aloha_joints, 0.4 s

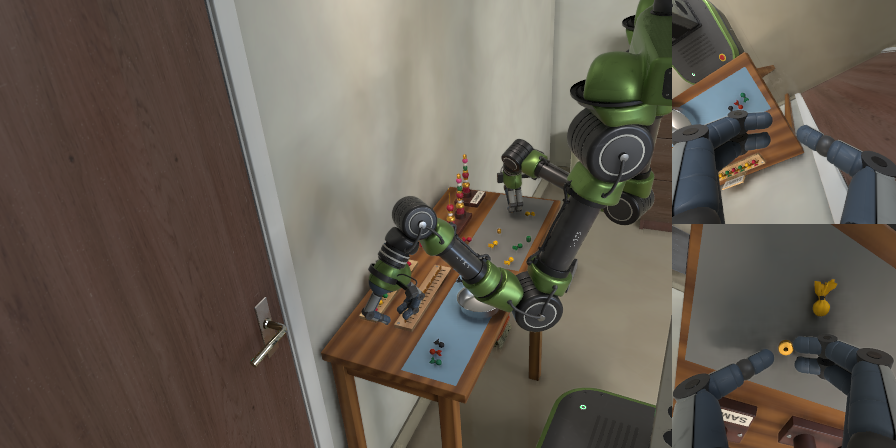R joints 15 -3 109 -26 -75 -138, 466 -371 813, 0 1 -100, -55 84 1, 19, tips 0 -19 130, 12 17 131, -12 17 130. L joints 34 15 128 -17 -105 -165, 423 488 1030, -1 0 -100, 51 86 -1, 24, tips 0 21 130, 12 -20 131, -12 -20 131. Torso joints 615. Base. Camera -116 1335 1880, 52 -68 -51, -83 -53 -15
[0.592, 0.259, 2.234, -0.292, -1.839, -2.873, 0.19, 0.000, 0.021, 0.130, 0.012, -0.020, 0.131, -0.012, -0.020, 0.131, 0.263, -0.051, 1.896, -0.452, -1.318, -2.417, 0.15, 0.000, -0.019, 0.130, 0.012, 0.017, 0.131, -0.012, 0.017, 0.130, 0.615, 0.000, 0.000, 0.000]

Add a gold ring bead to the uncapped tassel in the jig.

[0.592, 0.260, 2.233, -0.292, -1.838, -2.873, 0.19, 0.000, 0.021, 0.130, 0.012, -0.020, 0.131, -0.012, -0.020, 0.131, 0.263, -0.058, 1.860, -0.458, -1.277, -2.396, 0.15, 0.000, -0.019, 0.130, 0.012, 0.017, 0.131, -0.012, 0.018, 0.130, 0.615, 0.000, 0.000, 0.000]
